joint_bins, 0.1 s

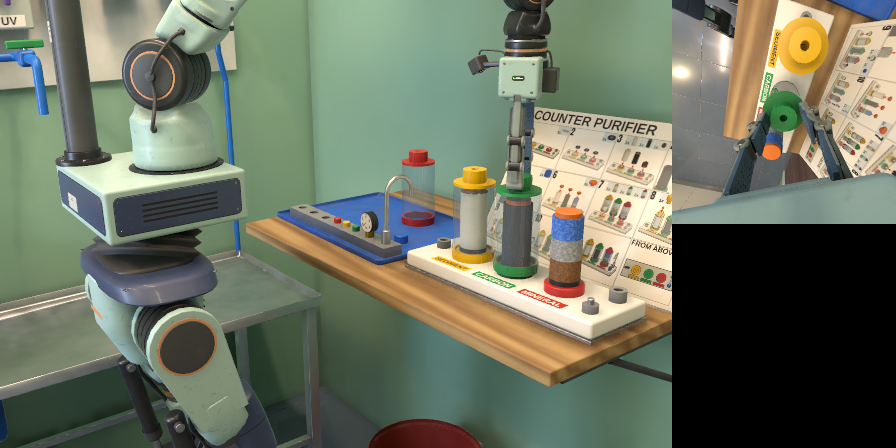R joints 46 38 19 87 -14 58 -146, 487 -306 209, -1 0 -100, 85 52 -1, 51. Torso joints 428. Base. Camera -385 -1095 479, 52 80 -29, 83 -56 -3

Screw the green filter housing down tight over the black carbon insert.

134 130 136 128 123 129 93 94 128 128 128 128
